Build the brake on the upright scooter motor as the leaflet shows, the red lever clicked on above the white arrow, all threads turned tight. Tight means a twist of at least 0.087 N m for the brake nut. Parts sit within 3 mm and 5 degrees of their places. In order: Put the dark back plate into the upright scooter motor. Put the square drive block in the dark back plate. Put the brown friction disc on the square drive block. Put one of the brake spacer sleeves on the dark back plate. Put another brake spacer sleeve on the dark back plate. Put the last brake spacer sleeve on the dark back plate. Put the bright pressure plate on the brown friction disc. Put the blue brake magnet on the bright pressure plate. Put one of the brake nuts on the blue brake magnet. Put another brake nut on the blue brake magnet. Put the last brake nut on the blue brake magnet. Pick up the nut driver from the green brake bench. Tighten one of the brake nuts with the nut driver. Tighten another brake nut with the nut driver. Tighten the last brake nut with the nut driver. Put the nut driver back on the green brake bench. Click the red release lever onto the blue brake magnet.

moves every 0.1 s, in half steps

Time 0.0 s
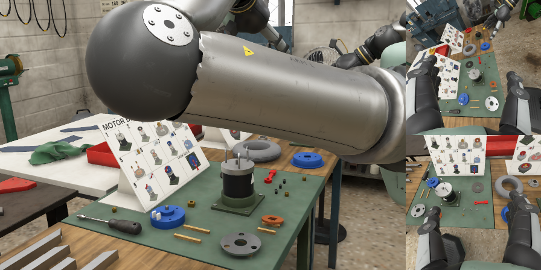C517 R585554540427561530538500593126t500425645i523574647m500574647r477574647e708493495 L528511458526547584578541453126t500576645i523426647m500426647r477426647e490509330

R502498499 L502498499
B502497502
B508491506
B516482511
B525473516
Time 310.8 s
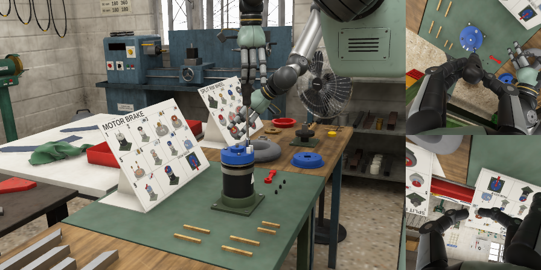C517 R527587588434565539474529408015t500483629i523603629m500515631r477602630e613494618 L533542523496600496506504600019t500518644i523481646m500481646r477422645e515426465

L500504484500614500500e525478495
L498504486500616500500
L498504486500612500500t500476489i500526488
L496504485500614500500
L492502488500616500500e517484489
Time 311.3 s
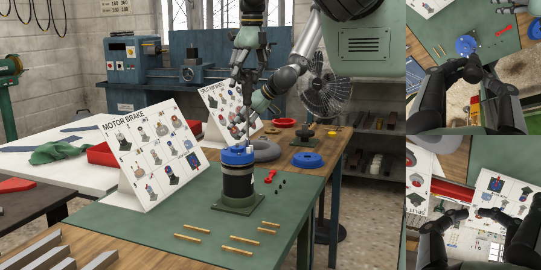C517 R527587588434565539474529408015t500483629i523603629m500515631r477602630e612494618 L532542520495600501590504544019t500518644i523482646m500481646r477422645e520421462

L491502489500614500500e516486491
L491504492501616502500e513488494
L489504493501616502500e512492495
L489502496498612501500
L490502498498606501500
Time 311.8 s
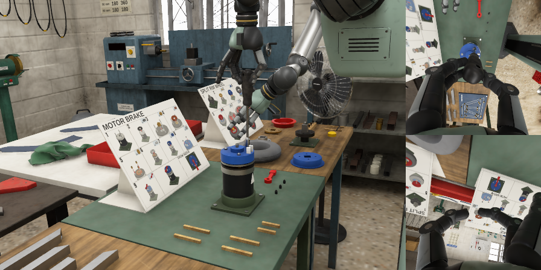C517 R527587588434565539474529408015t500483629i523603629m500515631r477602630e612494618 L529542520498600505582504443019t500518644i523482646m500481646r477422645e524417459

L494504500500568500500
hold
L502502496500504500500
hold
hold
L502494496
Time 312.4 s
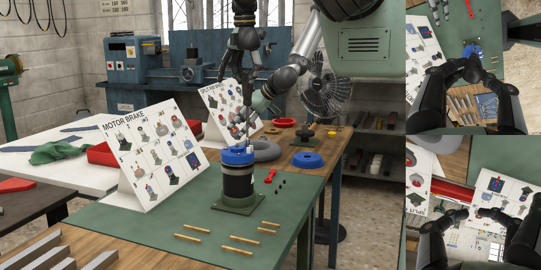C517 R527587588434565539474529408015t500483629i523603629m500515631r477602630e613494618 L529542520500600505569504428019t500518644i523482646m500481646r477422645e525417459

L502488496500494500500
L505490496500454500500
L509494492500410500500e494504502
L512498492500390500500e492506506
L513498497500386500500e489510509
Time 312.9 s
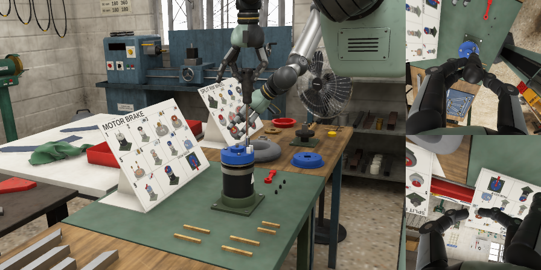C517 R527587588434565539474529408015t500483629i523603629m500515631r477602630e613494618 L530541520497600504597504476019t500518645i523482646m500481646r477422645e524417458

L511498501500390500500e488514513
L510498502500390500500e486514514
L510498502500386500500e483518517
L508498504501388502500e483518517
L505500506500390500500e483520517
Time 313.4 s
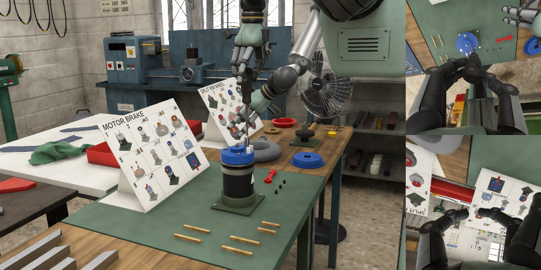C517 R527587588434565539474529408015t500483629i523603629m500515631r477602630e613494618 L533541521495600498561505579019t500518645i523482646m500481646r477422645e520421462

L504500507500390500500e480522517
L502498509500386500500e475526514
L500498506500388500500e474526509
L497498505500388500500
L494498505501388502500
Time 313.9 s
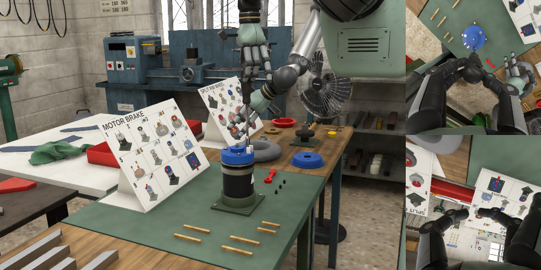C517 R527587588434565539474529408015t500483629i523603629m500515631r477602630e613494618 L533541524498600495470505595019t500518645i523482646m500482646r477422645e513428465

L494498502501388502500e470526502
L494500502500386500500
L491500502500388500500e469528495
L490498498500388500500e470528489
L490498495500388500500e467528486
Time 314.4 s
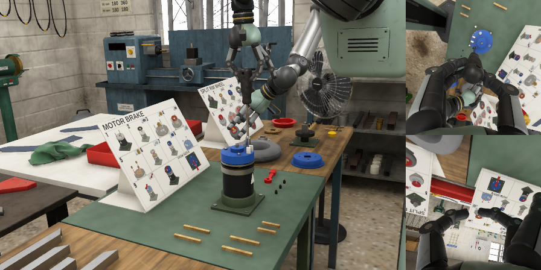C517 R527587588434565539474529408015t500483629i523603629m500515631r477602630e613494618 L530541525503600496402504522019t500518645i523482646m500482646r477422645e505435463

L492498494500388500500e469528485
L492498491500386500500e470528483
L492498491500388500500e472526482
L495498488500388500500e474524482
L497500487500390500500e477520483
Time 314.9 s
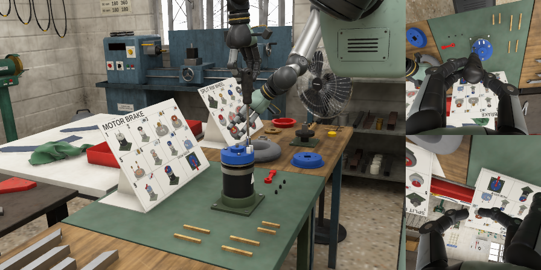C517 R527587588434565539474529408015t500483629i523603629m500515631r477602630e613494618 L528541523505600501442504419019t500518645i523482646m500482646r477422645e497442458

L498498486500390500500e480520486
L501498486500388500500e482520489
L504498486500386500500e486518493
L505498488500396500500e489514496
L505498490500434500500e494508500
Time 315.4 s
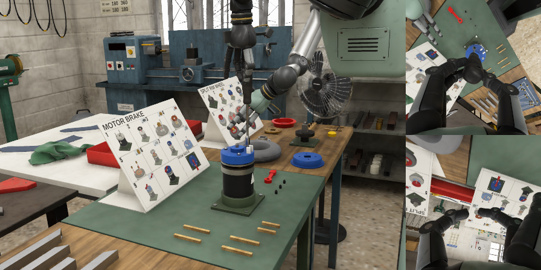C517 R527587588434565539474529408015t500483629i523603629m500515631r477602630e613494618 L528541521502600505536504407019t500518645i523482646m500482646r477422645e493447455

hold
hold
hold
L499506498500500500500
L497514500500508500500
L497510503500546500500
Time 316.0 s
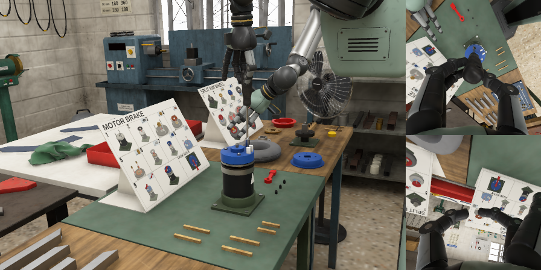C517 R527587588434565539474529408015t500483629i523603629m500515631r477602630e613494618 L528542521501600505538504408019t500518645i523482646m500482646r477422645e492448456

L498504504500588500500e509492508
L498504507500610500500
L501504507500614500500
L504504507500614500500e520482520
L505504506500616500500e527476522
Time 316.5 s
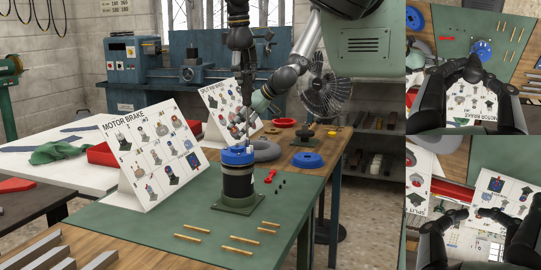C517 R527587588434565539474529408015t500483629i523603629m500515631r477602630e613494618 L528542524505600501447503415019t500518645i523482646m500482646r477422645e496444458

L507504505501614502500e527478522
L510504502501614502500e527478522
L511504501500612500500e527478522
L512504498500614500500e528478521
L513504497500616500500e531476518
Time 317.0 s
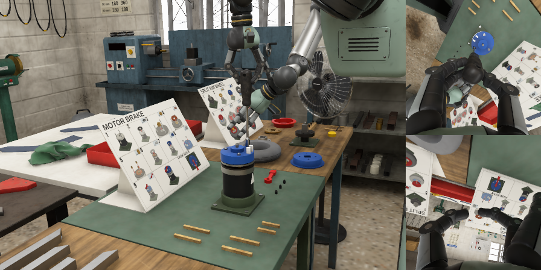C517 R527587588434565539474529408015t500483629i523603629m500515631r477602630e612494618 L530542526504600497400504493019t500518645i523482646m500482646r477422645e503437463

L513504494501616502500e531476515
L512504492501612502500e530476511
L509504489500614500500e529476509
L508504488500614500500e528476505
L507504486500614500500e528476502
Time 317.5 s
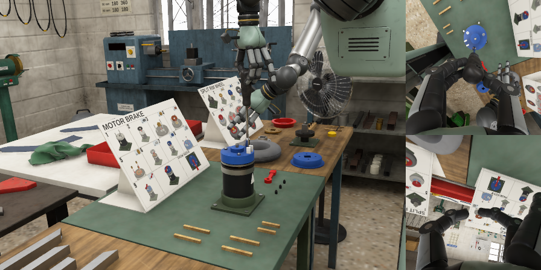C517 R527587588434565539474529408015t500483629i523603629m500515631r477602630e612494618 L532542524499600496456503590019t500518645i523482646m500482646r477422645e512429465

L505504485500612500500e526478499
L503504485500612500500e522480495
L500504484500612500500e520482493
L497504484500614500500e519482492
L496504485500614500500e518482490
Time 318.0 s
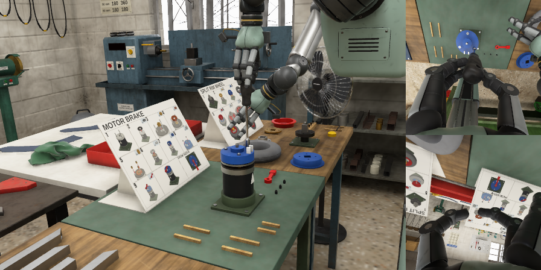C517 R527587588434565539474529408015t500483629i523603629m500515631r477602630e612494618 L533542522496600499556503583019t500518645i523482646m500482646r477422645e518423463

L494504487500612500500e515484490
L492504488500616500500e513486491
L492504491500614500500e512488492
L491504492500614500500e512490495
L490504495500616500500
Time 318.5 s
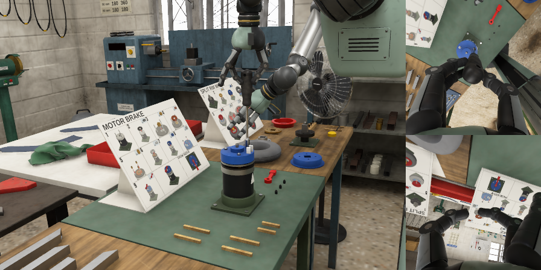C517 R527587588434565539474529408015t500483629i523603629m500515631r477602630e612494618 L530543520497600503600503492019t500518645i523482646m500482646r477422645e523418460

L490504498500614500500
L490504498501606502500
L495502497501568502500
L500502497
hold
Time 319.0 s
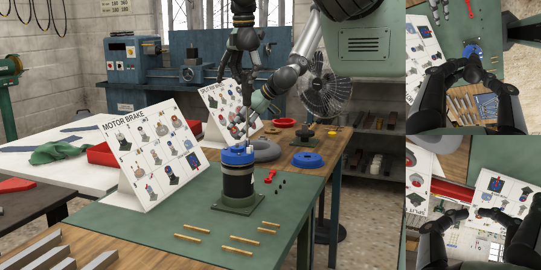C517 R527587588434565539474529408015t500483629i523603629m500515631r477602630e612494618 L528543520500600505570503428019t500518645i523482646m500482646r477422645e524417459

hold
L502496496
L502488496500494500500
L505488493500454500500e503498497
L509494492500410500500e496504501
